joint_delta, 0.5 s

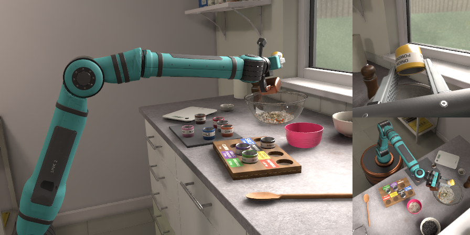R joints 21 19 78 97 40 68, 1011 -215 249, 95 32 -2, 31 -93 20, 43. Camera -75 -1156 410, 52 81 -25, 83 -56 -7

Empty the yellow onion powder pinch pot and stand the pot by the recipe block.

R565432531110498271493
